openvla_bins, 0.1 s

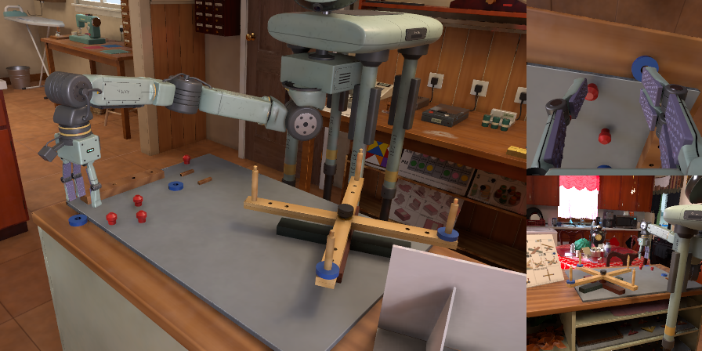R -408 46 998, -3 91 41, -84 -24 48, 60. Base. Camera 556, 4 -91 -41

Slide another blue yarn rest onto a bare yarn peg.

118 129 134 128 128 128 128 128 128 128
